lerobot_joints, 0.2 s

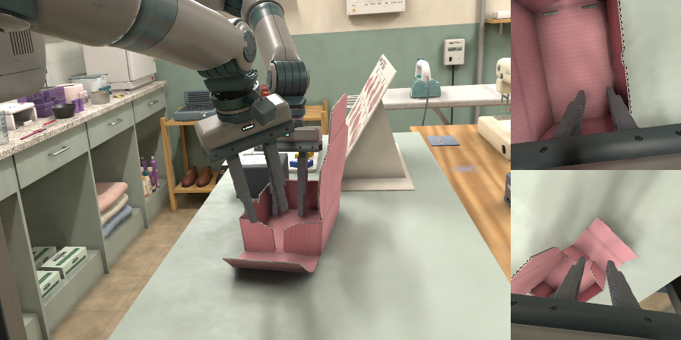R joints 87 30 -106 108 -101 57 -40, 576 -42 116, 9 28 -95, -85 -48 -23, 40. L joints 87 39 -120 102 85 -51 -29, 565 192 20, -1 -17 -99, -100 5 0, 40. Torso joints 835. Base. Camera 762 -779 406, -25 92 -29, 97 24 -7
{"right_j1.pos": 87.3, "right_j2.pos": 29.8, "right_j3.pos": -106.4, "right_j4.pos": 108.0, "right_j5.pos": -101.1, "right_j6.pos": 56.8, "right_j7.pos": -40.2, "right_grip.pos": 31, "left_j1.pos": 86.9, "left_j2.pos": 38.9, "left_j3.pos": -120.2, "left_j4.pos": 102.2, "left_j5.pos": 85.1, "left_j6.pos": -50.5, "left_j7.pos": -29.4, "left_grip.pos": 31, "t1.pos": 835.1, "forward.pos": 0.0, "left.pos": 0.0, "turn_left.pos": 0.0}

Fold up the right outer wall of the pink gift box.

{"right_j1.pos": 82.6, "right_j2.pos": 22.3, "right_j3.pos": -102.9, "right_j4.pos": 103.5, "right_j5.pos": -106.6, "right_j6.pos": 66.8, "right_j7.pos": -7.1, "right_grip.pos": 31, "left_j1.pos": 87.7, "left_j2.pos": 39.6, "left_j3.pos": -119.6, "left_j4.pos": 103.0, "left_j5.pos": 86.2, "left_j6.pos": -50.5, "left_j7.pos": -30.0, "left_grip.pos": 31, "t1.pos": 836.4, "forward.pos": 0.0, "left.pos": 0.2, "turn_left.pos": 0.0}
